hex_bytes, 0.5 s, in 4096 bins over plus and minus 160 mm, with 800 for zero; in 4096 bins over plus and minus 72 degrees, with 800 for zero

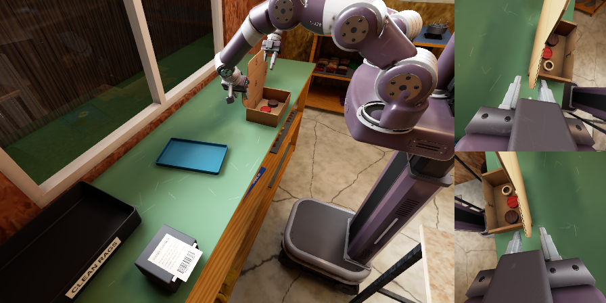R 190 489 1165, -25 81 -53, -87 5 48, 39. L 43 485 873, 28 81 51, 91 -5 -41, 38. Base. Camera 648, -3 68 73, 100 4 0

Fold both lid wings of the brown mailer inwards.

8018068278048047FD9627FE80182880080080097C800800800
